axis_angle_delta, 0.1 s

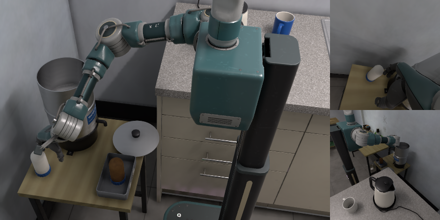R 567 50 143, 0 0 -100, 88 -47 0, 66, tips 15 6 125, 24 87 126, 6 87 125, -10 40 66, -22 39 59. Base. Camera 84 771 1189, 9 -68 -72, -99 -15 2

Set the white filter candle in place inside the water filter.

position: 1.3 -0.3 0.1; rotation: 0.03 0.02 -1.00 2.5; gripper: 6.4; thumb: 0.0 0.2 0.0; index: 0.0 0.0 0.0; middle: 0.0 -0.1 0.0; ring: 0.0 0.0 0.0; little: 0.0 0.0 0.0
base: 0.0 0.0 0.0
